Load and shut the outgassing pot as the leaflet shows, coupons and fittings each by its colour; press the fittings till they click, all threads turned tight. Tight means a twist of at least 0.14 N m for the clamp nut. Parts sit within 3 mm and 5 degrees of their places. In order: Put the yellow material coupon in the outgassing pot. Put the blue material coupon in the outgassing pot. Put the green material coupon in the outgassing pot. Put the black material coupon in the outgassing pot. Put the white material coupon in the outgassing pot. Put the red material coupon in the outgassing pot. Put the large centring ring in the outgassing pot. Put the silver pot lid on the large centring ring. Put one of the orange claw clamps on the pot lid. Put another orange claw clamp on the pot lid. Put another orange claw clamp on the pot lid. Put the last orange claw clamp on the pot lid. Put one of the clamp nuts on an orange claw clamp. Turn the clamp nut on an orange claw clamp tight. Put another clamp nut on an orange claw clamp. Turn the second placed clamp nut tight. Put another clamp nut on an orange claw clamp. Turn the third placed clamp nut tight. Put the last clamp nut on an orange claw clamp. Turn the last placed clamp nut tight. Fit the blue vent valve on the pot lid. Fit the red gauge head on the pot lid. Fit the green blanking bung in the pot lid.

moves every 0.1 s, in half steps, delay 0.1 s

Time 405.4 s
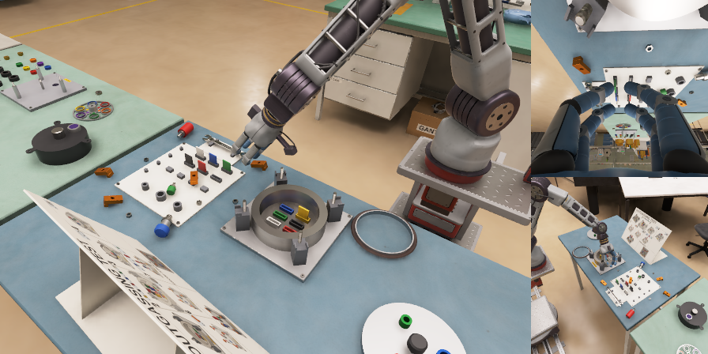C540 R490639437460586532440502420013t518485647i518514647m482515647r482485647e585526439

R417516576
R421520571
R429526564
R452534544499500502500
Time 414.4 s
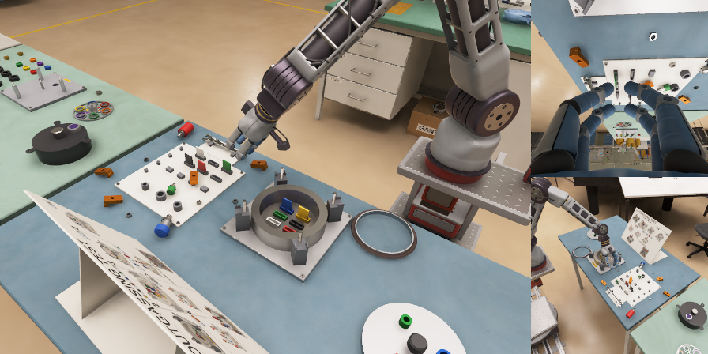C540 R486638441459586532440501420013t518485646i518515647m482515646r482485647e585526440

R436542563
R459552542
R482550517
R497530503
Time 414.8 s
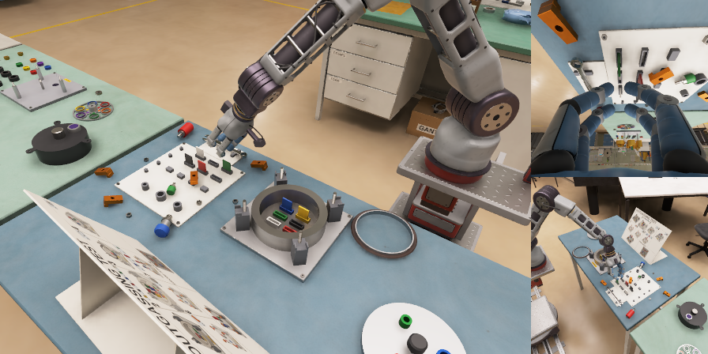C540 R475647452459586532440501420013t518485646i518515647m482515646r482485647e573533445

hold
hold
R501502498
R500502500
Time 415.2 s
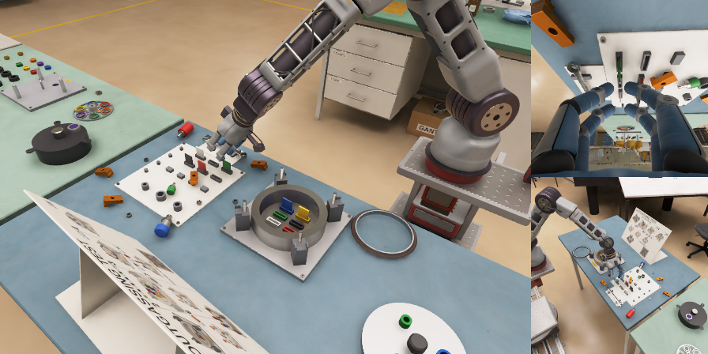C540 R474650452459585532440501420013t518485646i518515647m482515646r482485647e571535445

R500510500
R501520498
R501524498
R500520500
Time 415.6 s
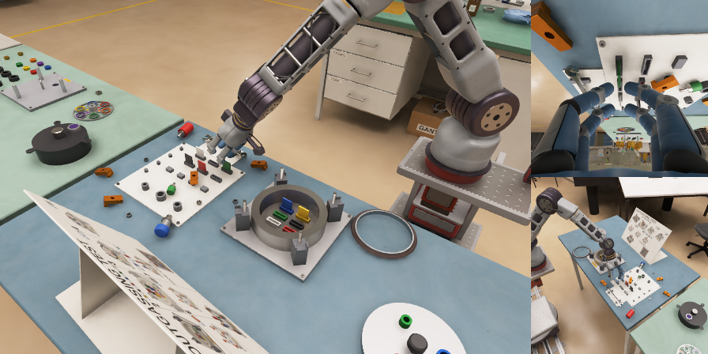C540 R475653452459585532440501420013t518485646i518515647m482515646r482485647e570536444

R500514500
R500510500
R500506500
hold
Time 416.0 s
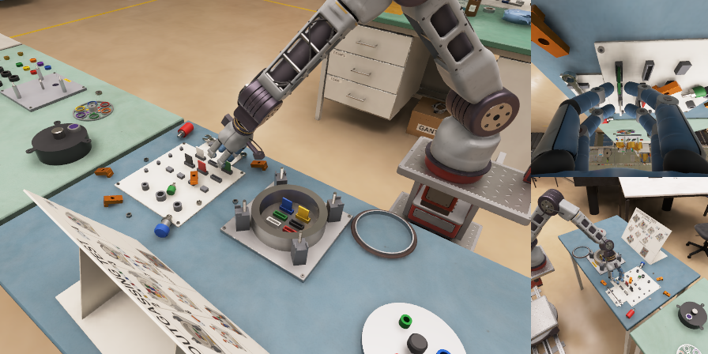C540 R475656452459585532440501420013t518485646i518515647m482515646r482485647e568538444

hold
Rt500502500i500498500m500499500r500502500
Rt500505500i500495500m500495500r500505500
hold
Rt500505500i500495500m500495500r500505500
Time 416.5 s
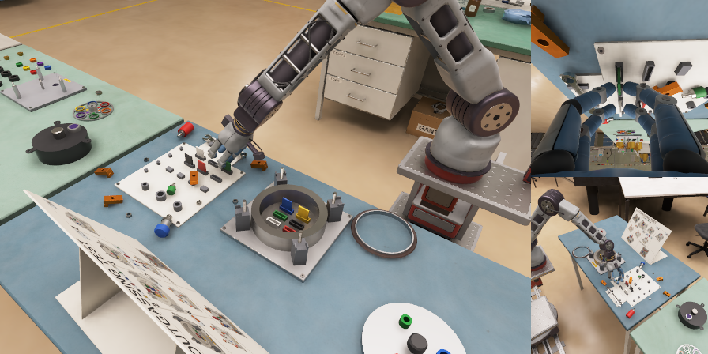C540 R475656452459585532440501420008t518488647i518512647m482513647r482488647e568538444

Rt500505500i500495500m500495500r500505500
Rt500505500i500495500m500495500r500505500
Rt500499500i500499500m500495500r500505500
Rt500503498i500495497m500497498r500503498
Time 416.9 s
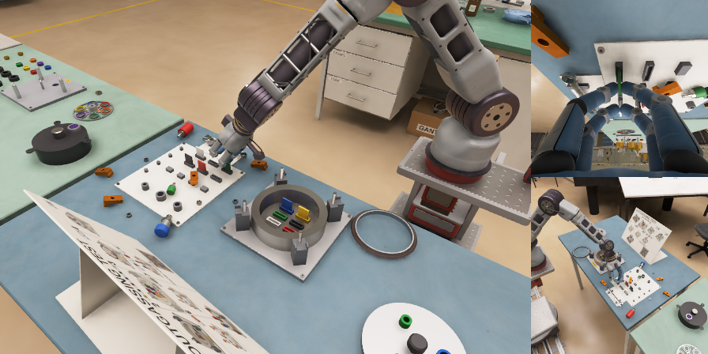C540 R475656452459585532440501420001t518492647i518509648m482507647r482493647e568538444

Rt500507497i500489495m500492496r500508496
Rt500511495i500486493m500488493r500512493
hold
Ri500486494
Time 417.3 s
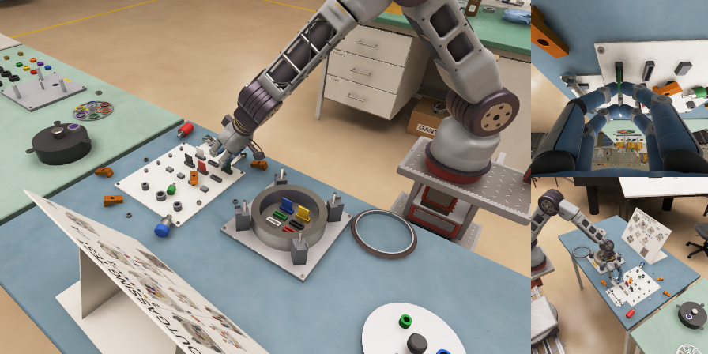C540 R475656452459585532440501420000t518493646i518508646m482506646r482494646e568538444

hold
hold
R501476498
R507454492499500502500
R528446465501500504500
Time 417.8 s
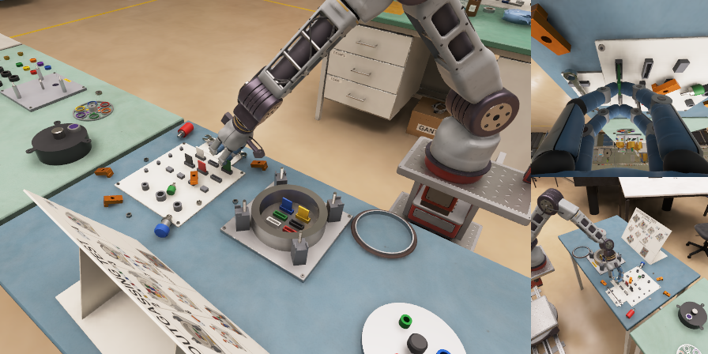C540 R475652452459585532440501420000t518493646i518508647m482506645r482494646e569537444

R550454436504500506500
R566462418506500506500
R573470410506500506500
R574472406508500509500
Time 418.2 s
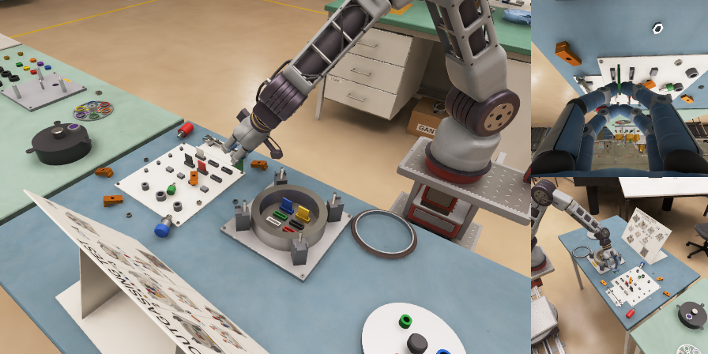C540 R486643438455582534440501420000t518493646i518508647m482506645r482494646e580529439

R574474406508500509500
R576476407508502509500
R573484408508502509500
R567508416506500506500
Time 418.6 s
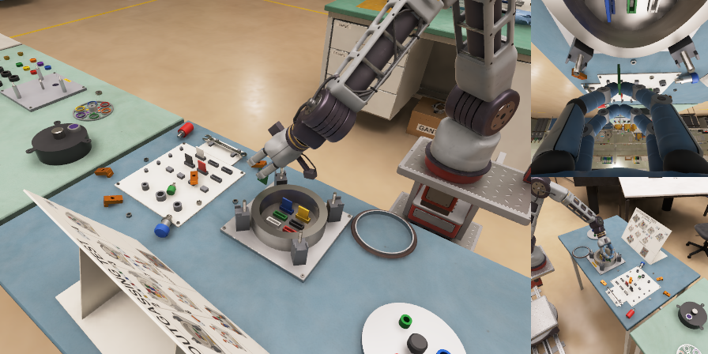C540 R503637418449576539440501420000t518493646i518508647m482506645r482494646e592524429

R555536432505500504500
R532550460
R511550485
R503532499
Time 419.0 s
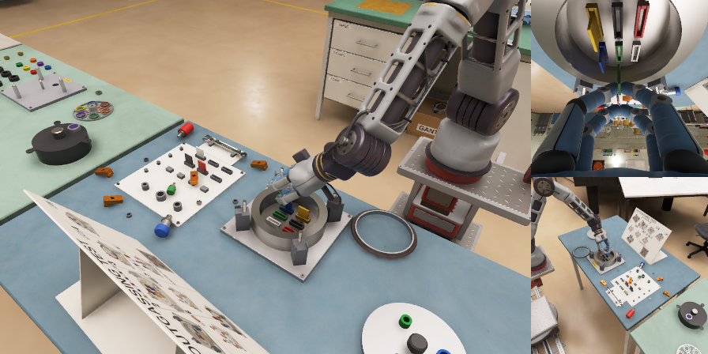C540 R512644406447574542440502420000t518493646i518508647m482506645r482494646e594526419

hold
R500500500
hold
R500502500
R500508500
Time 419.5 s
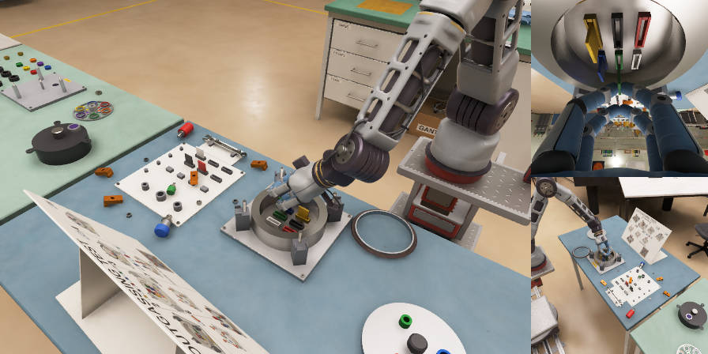C540 R512647405447574541440502420000t518493646i518508647m482506645r482494646e593528417

R500514500499498502500
R500514500
R502512501500500500500
R503512499
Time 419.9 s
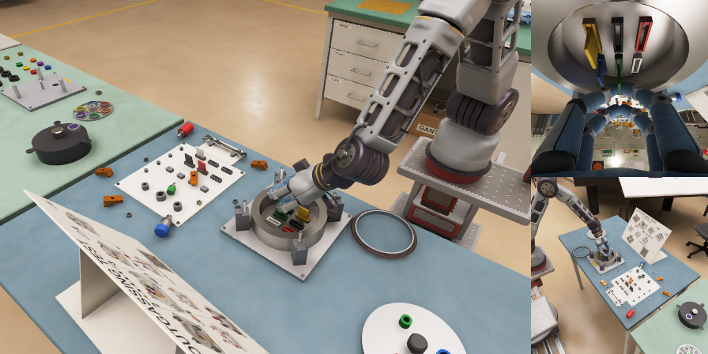C540 R512649405446574541441501420000t518493646i518508647m482506645r482494646e592529417

R503512499
R497512501492500491500
R492510506487500481500
R489506509486500479500
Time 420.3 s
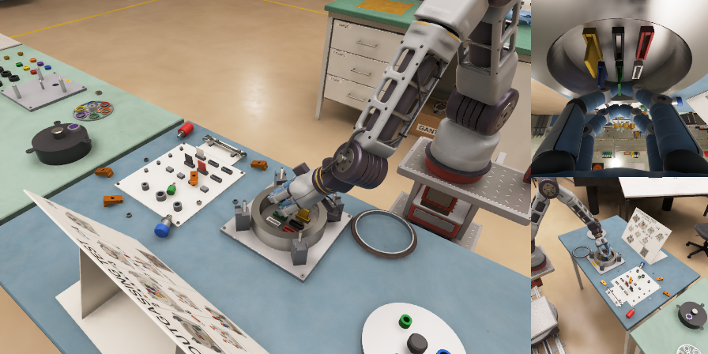C540 R513652405448576539440501420000t518493646i518508647m482506645r482494646e590530416

R489506507487500481500
R492504504491500489500
R497502501
hold
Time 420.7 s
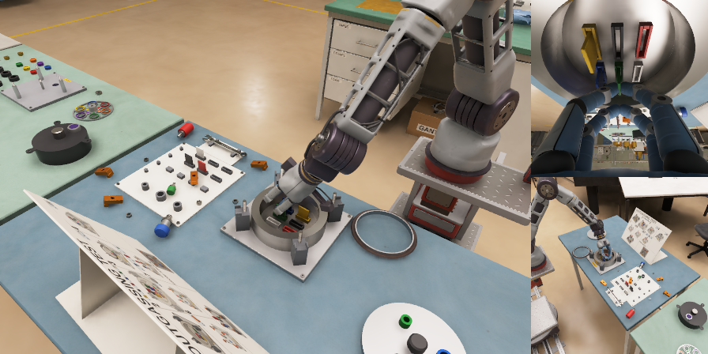C540 R511654407459585532440502420000t518493646i518508647m482506645r482494646e588529421

hold
Rt500507497i500489495m500492496r500509496
Rt500502499i500496499m500497499r500503499
Rt500499500i500501500m500501500r500499500
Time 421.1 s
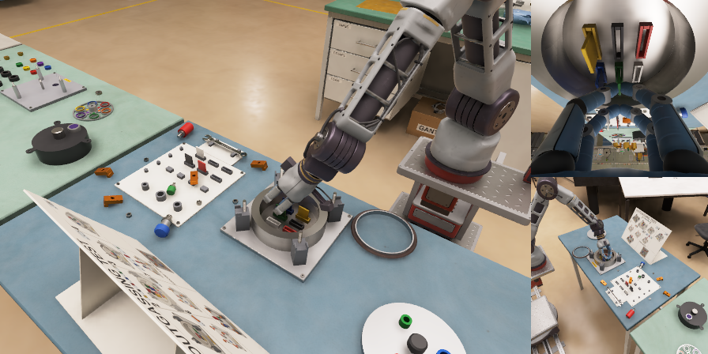C540 R511654407459585532440502420000t518493646i518508647m482506646r482494646e588529421

hold
Ri500501500r500499500
Rt500499500i500501500m500501500
Rt500497500i500503500m500503500r500497500
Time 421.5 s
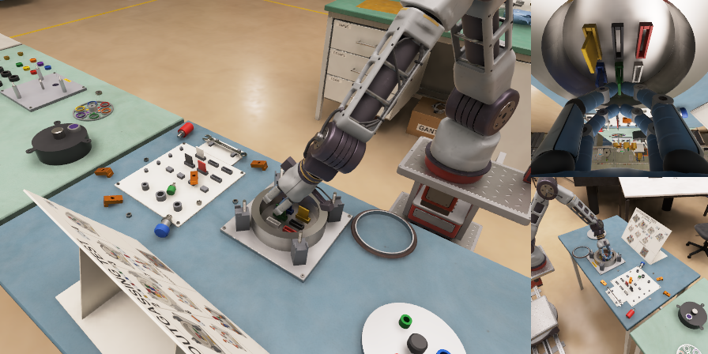C540 R511654407459585532440502420002t518491647i518510647m482507646r482493646e588529421

Rt500494500i500505500m500505500r500495500
Rt500496500i500504500
Rm500504501r500496501
hold
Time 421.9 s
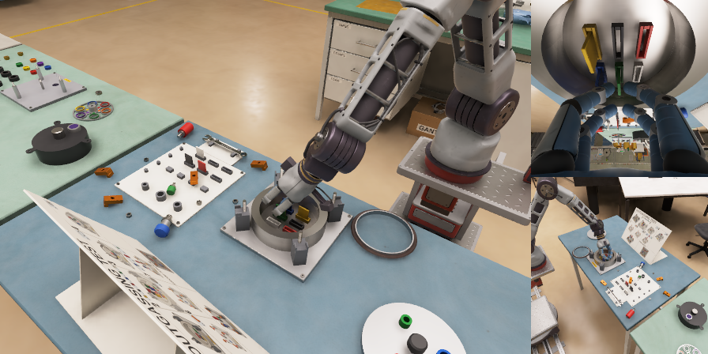C540 R511654407459585532440502420012t518486647i518514647m482512646r482488646e588529421

hold
R497476501r500499500
R491454510t500499500m500502500r500498500
R462456534
R430474555m500501500
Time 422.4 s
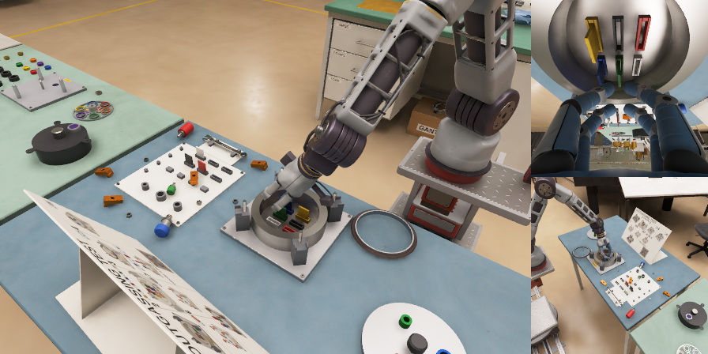C540 R510649408459585532440502420012t518486647i518514647m482514647r482486647e590527423

R412486573
R406494577
R404498578499500502500
R404498578
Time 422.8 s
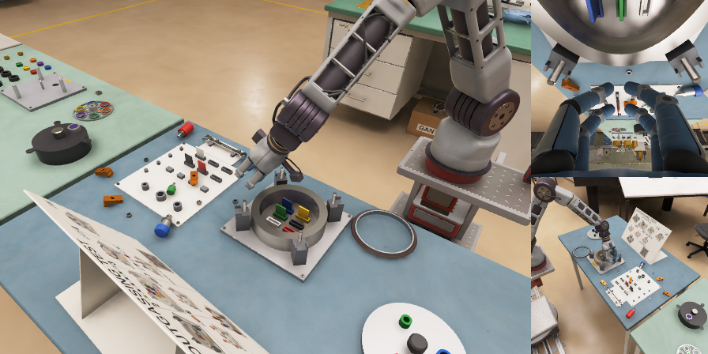C540 R492645422459586532440502420013t518485647i518514647m482515647r482485647e583529431

R403496580
R403498580
R405498579
R405498579
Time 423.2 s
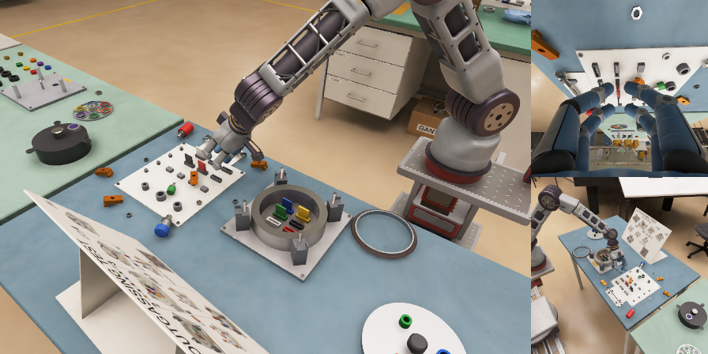C540 R471645439459586532440501420013t518485647i518514647m482515647r482485647e571536438

R409500576
R415508569
R441524548
R469536526
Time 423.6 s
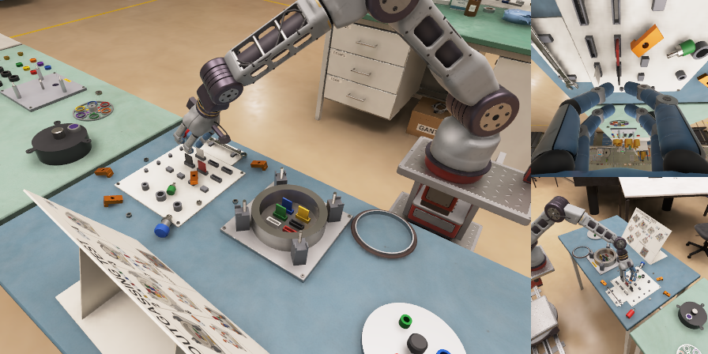C540 R451645455459586532440501420013t518485647i518514647m482515647r482485647e559547446

R489524509
hold
R500500500
hold
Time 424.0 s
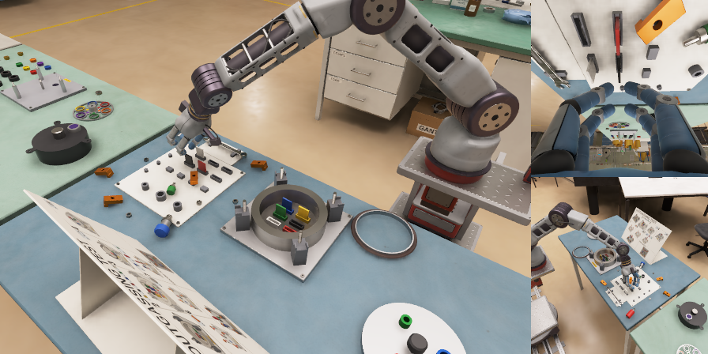C540 R447650459459585532440501420013t518485647i518514647m482515647r482485647e555552448

hold
R501510498
R501520498
R500522500
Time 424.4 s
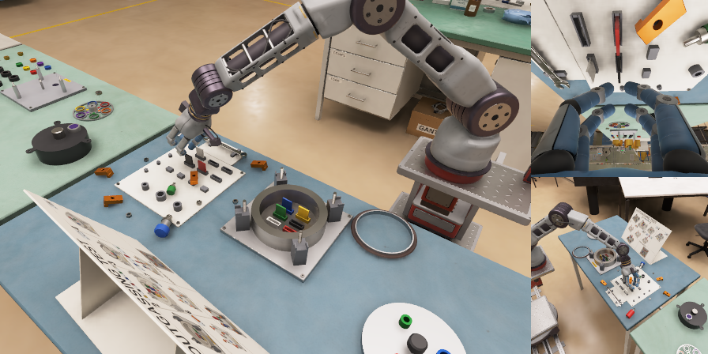C540 R447651459459585532440501420013t518485647i518514647m482515647r482485647e555552448

R500520500
R500516500
R500512500
hold
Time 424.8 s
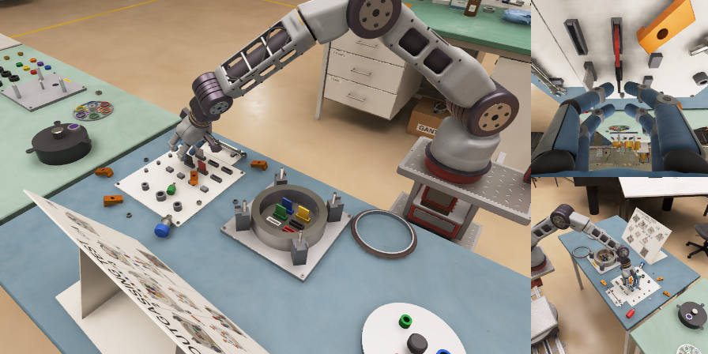C540 R447655459459585532440501420013t518485647i518514647m482515647r482485647e554554447

hold
Rt500502500i500497500m500498500r500502500
Rt500505500i500494500m500495500r500506500
Rt500505500m500495500
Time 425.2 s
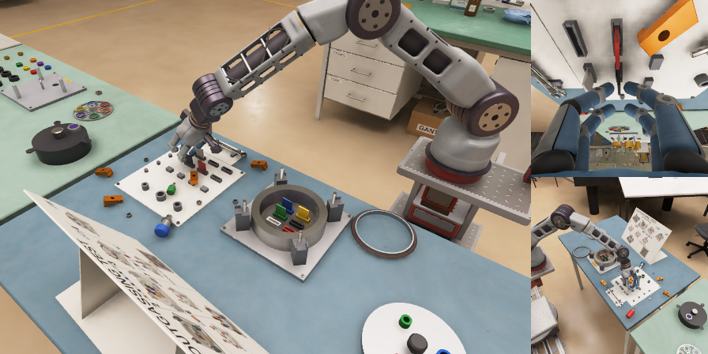C540 R447656459459585532440501420011t518486647i518513647m482514647r482486647e554555447

Rt500505500i500494500m500495500r500506500
Rt500505500i500494500m500495500r500506500
Rt500503500i500498500m500495500r500505500
Rt500502499i500496498m500498499r500502499
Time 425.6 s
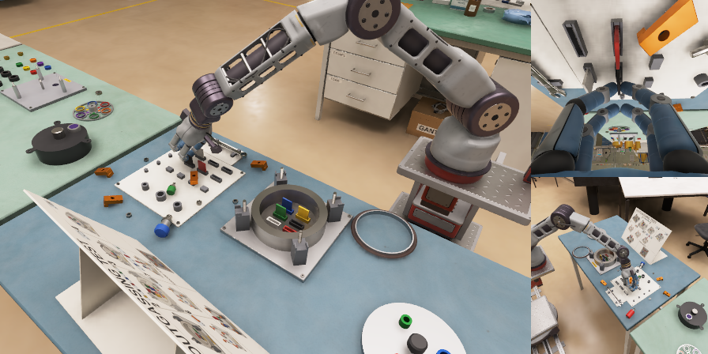C540 R447656459459585532440501420001t518491647i518508648m482508647r482493647e554555447

Rt500505497i500490495m500494497r500506496
Rt500509496i500485493m500489494r500511494
Rt500510495i500485493m500488494r500512494
Rr500512494
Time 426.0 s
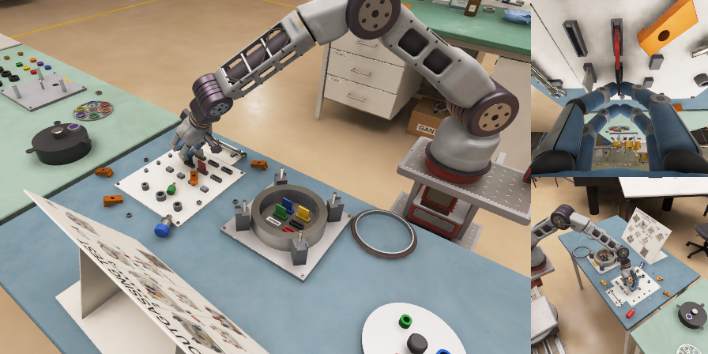C540 R447656459459585532440501420000t518492647i518507647m482506646r482495646e554555447

hold
hold
R500476500
R505450497
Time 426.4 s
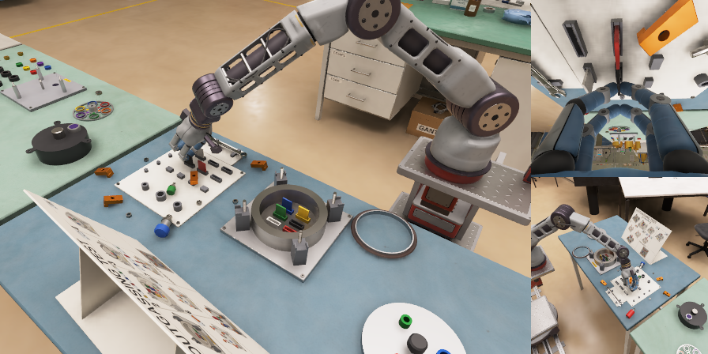C540 R447656459459585532440501420000t518492646i518507647m482506646r482495646e554555447

R520428483
R538424468502500501500
R560434450503500503500
R580458435503500505500
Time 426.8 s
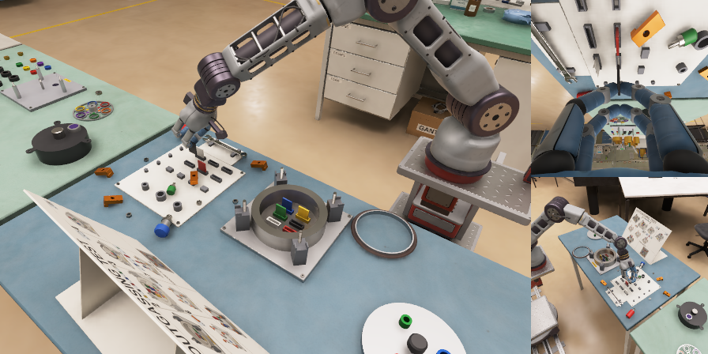C540 R453640454458585533440501420000t518492646i518507647m482506646r482495646e561546446

R591480426503500505500
R593494425505500504500
R594504423505502504500
R593506425504502506500
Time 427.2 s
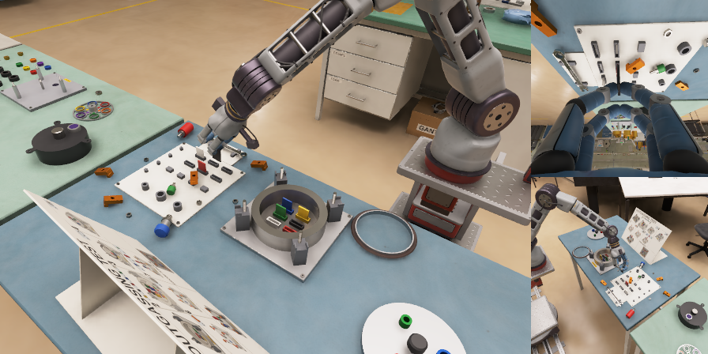C540 R473636438454582535440501420000t518492646i518507647m482506646r482495646e575533439

R591506424504500506500
R592506422504500506500
R594506423504500506500
R593506425505500504500
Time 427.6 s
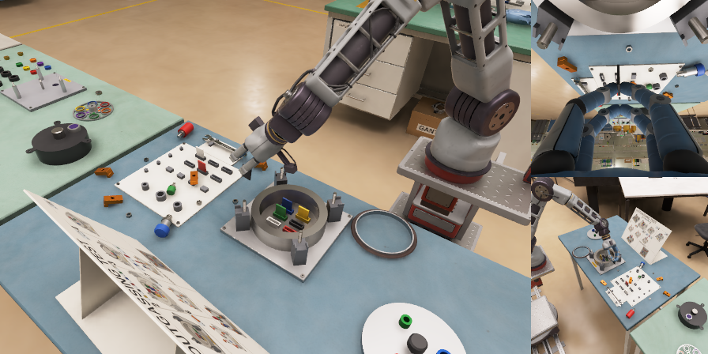C540 R493638422450578538440501420000t518492646i518507647m482506646r482495646e586527431

R593506425505500504500
R591508424503502503500
R586514429503502503500
R574524438503500503500
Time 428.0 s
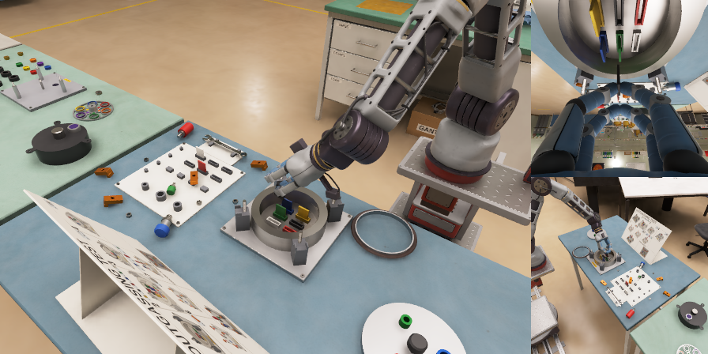C540 R513639405447575541440501420000t518492646i518507647m482506646r482495646e596524422

R548538461
R520544483
R505532497
hold
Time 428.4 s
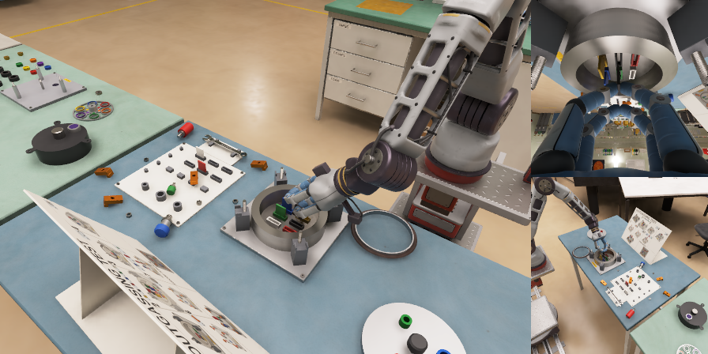C540 R522647398446573542440501420000t518492646i518507647m482506646r482495646e598527414

hold
hold
R500508500497502501500
R500514500
R500516500
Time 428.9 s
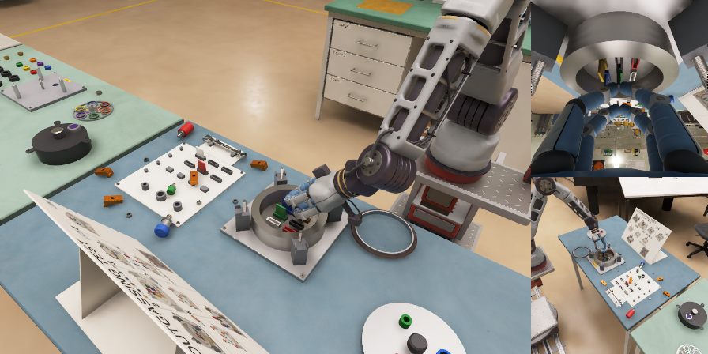C540 R522648398446574541440500420000t518492646i518507647m482506646r482495646e597527414

R500514500
R501512498
R503512497498500499500
R499510502492500491500
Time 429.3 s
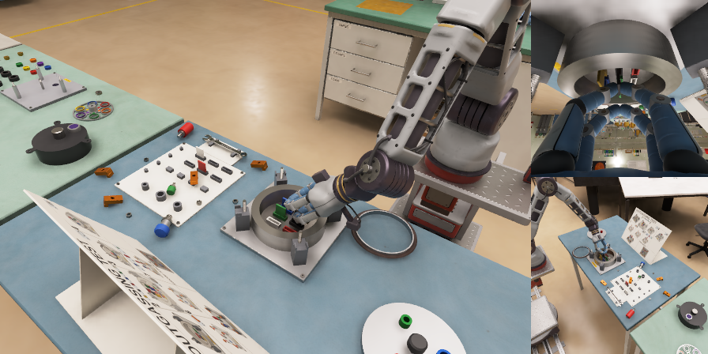C540 R522651398446574541439500421000t518492646i518507647m482506646r482495646e596529412

R491510508487500483500
R489508509485500481500
R489506507487500481500
R494502504491500489500
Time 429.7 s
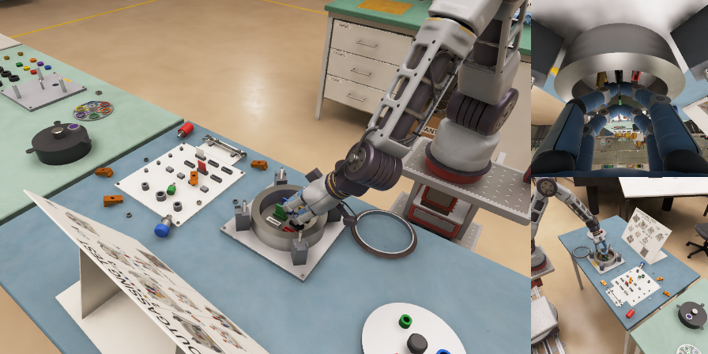C540 R521653399454582535439500421000t518492646i518507647m482506646r482495646e594528416

hold
R500500500
hold
Rt500507497i500489495m500491496r500509496
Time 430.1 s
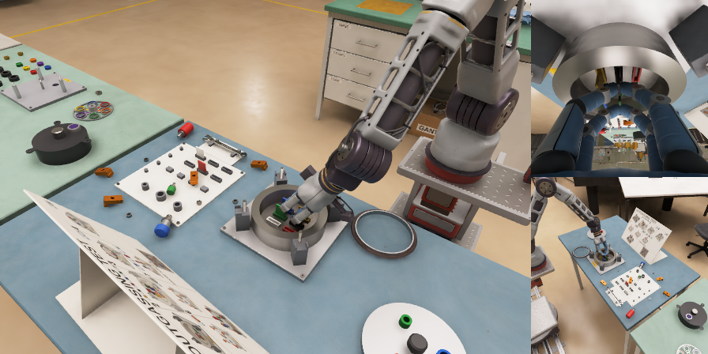C540 R520654399458585532439500421000t518492646i518507647m482506646r482495646e593528418

Rt500502499i500496499m500497499r500503499
Rt500499500i500501500m500501500r500499500
hold
Ri500501500m500501500r500499500
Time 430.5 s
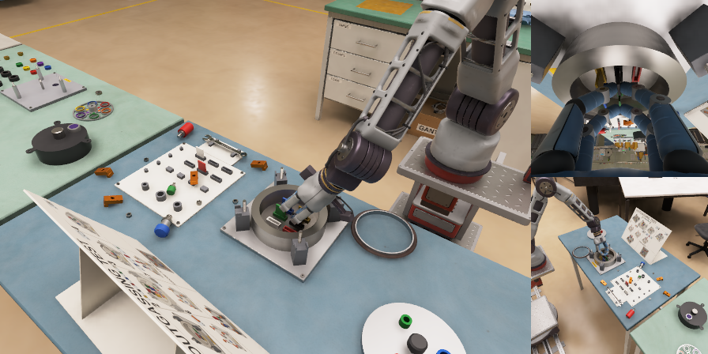C540 R520654400458585532439500421001t518491647i518508647m482507646r482494646e593528418

Rt500499500
Rt500497500i500503500m500503500r500497500
Rt500495500i500507499m500504500r500495500
Ri500505499m500505500r500494500
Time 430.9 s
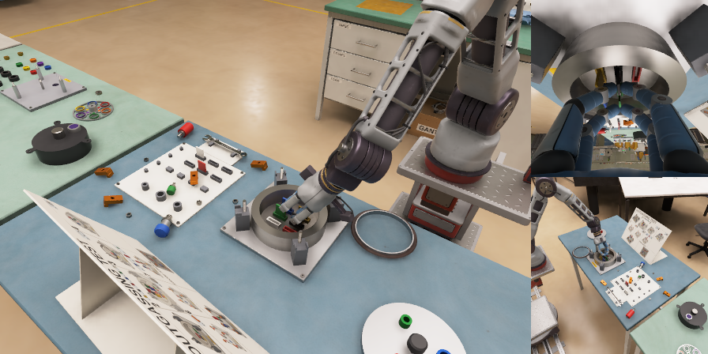C540 R520654400458585532439500421004t518489647i518509647m482509646r482492646e593528418

Rt500498500
hold
hold
R499474502
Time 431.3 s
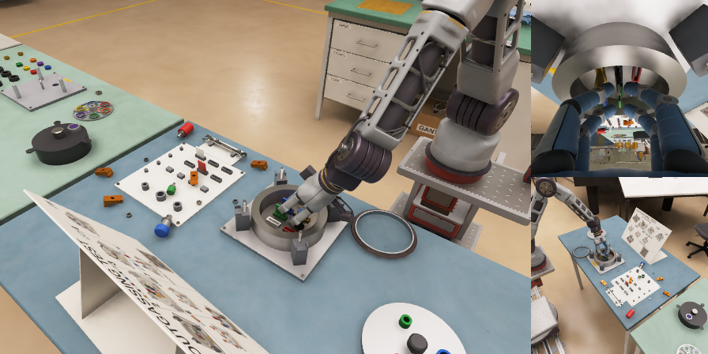C540 R520654400458585532439500421013t518486647i518514646m482513646r482487646e593528418

R494450506i500501500m500502501r500498501
R472438529
R448444553r500499500
R430462574
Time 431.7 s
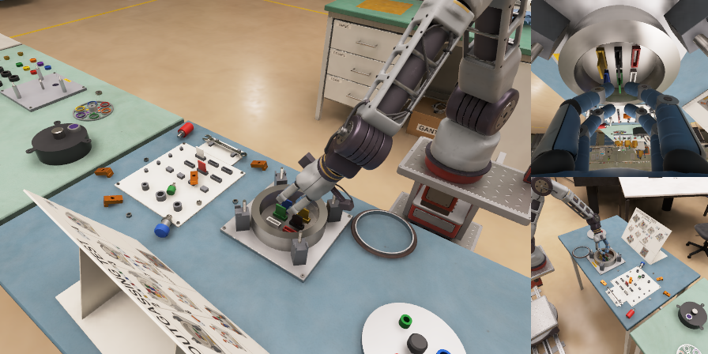C540 R518645402458585532439500421013t518485647i518515646m482515647r482485647e596524422

R418488585
R413502590
R412506592502498501500
R413506590
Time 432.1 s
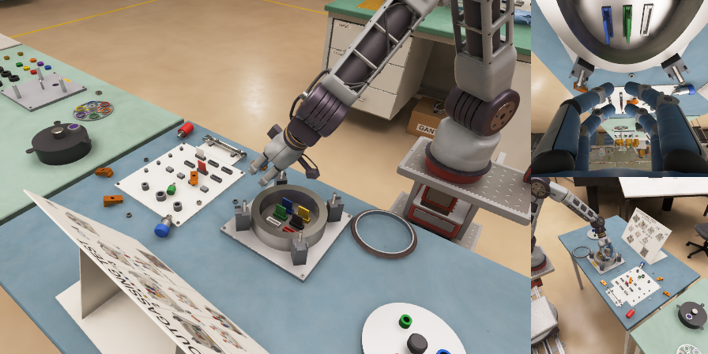C540 R501641420459585532439500421014t518485647i518515646m482515647r482485646e590525431

R414506590
R413506590500500500500
R413506590
R413506590
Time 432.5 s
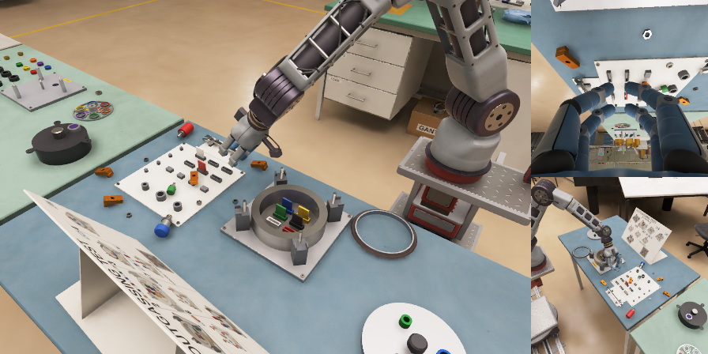C540 R482642439459586532440501420014t518485647i518515646m482515647r482485646e579530439

R414506590
R418510587
R424514579
R446528556
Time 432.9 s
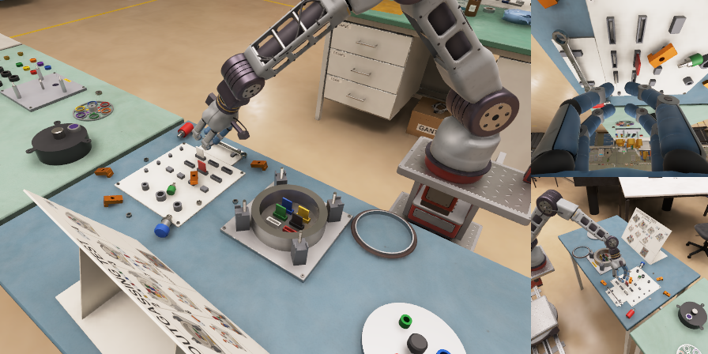C540 R463644459459586532440501420014t518485647i518515646m482515647r482485646e567539448

R471538531
R489528509
hold
R500500500500498500500
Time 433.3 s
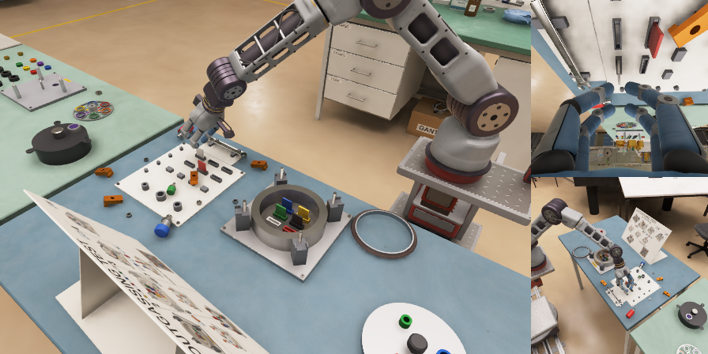C540 R455650467459586532440501420014t518485647i518515646m482515647r482485646e560546452

R500500500500498500500
hold
R500502500
R500510500
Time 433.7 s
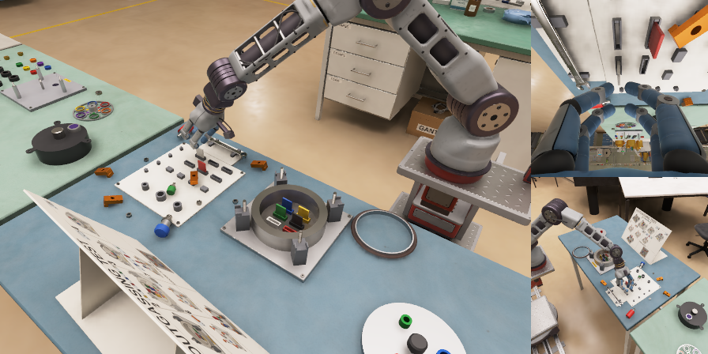C540 R455650467459586531440501420014t518485647i518515646m482515647r482485646e560546452

R502518501
R502522501
R500520500
R500516500
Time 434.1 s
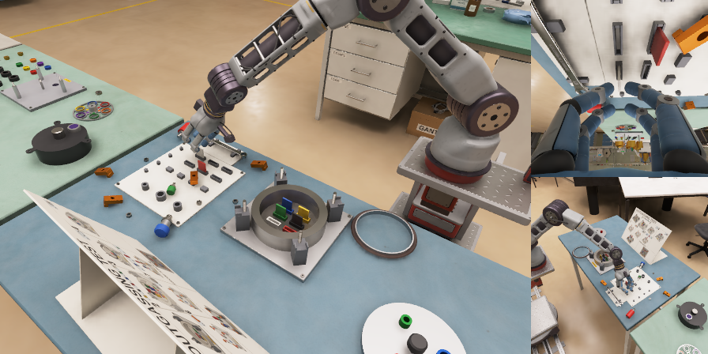C540 R455654467459586531440501420014t518485647i518515646m482515647r482485646e559547452

R500510500
hold
R500502500
Rt500502500i500499500m500497500r500501500
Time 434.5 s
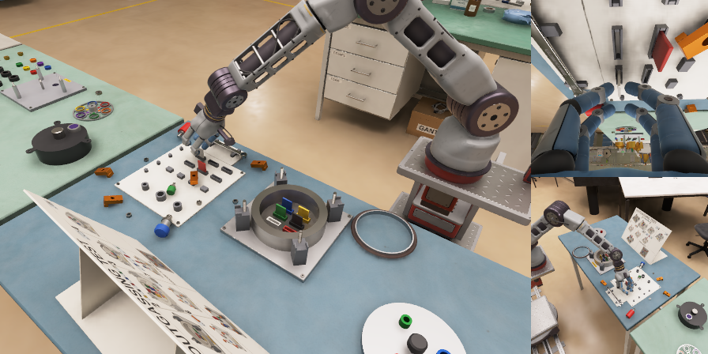C540 R455656467459586531440501420014t518485647i518515646m482515647r482485646e558548452

Rt500506500i500495500m500494500r500504500
hold
Rt500506500i500495500m500494499r500504500
Rt500506500i500495500m500494500r500504500
Ri500495500m500495500r500504500
